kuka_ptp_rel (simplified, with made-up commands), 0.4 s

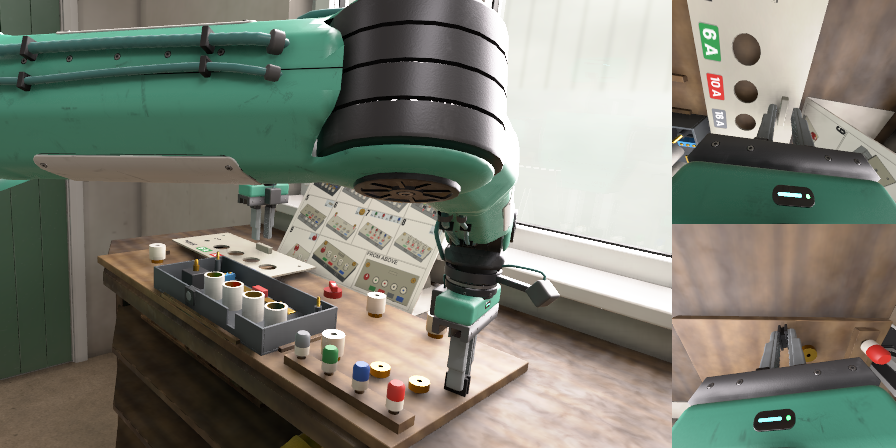R joints 104 62 -122 89 -83 70 -76, 603 -468 820, 0 0 -100, -98 -19 0, 12. L joints 93 22 -104 63 -82 80 -50, 745 163 856, 0 0 -100, 100 0 0, 23. Torso joints 557. Base. Camera 40 -778 1145, 69 69 -21, 71 -70 8

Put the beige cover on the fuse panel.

R: PTP_REL {A1 1.62, A2 0.48, A3 0.68, A4 1.22, A5 0.15, A6 2.03, A7 0.69}
R: GRIP(0.4)
L: PTP_REL {A1 0.02, A2 0.05, A3 0.00, A4 0.08, A5 -0.01, A6 -0.01, A7 0.03}
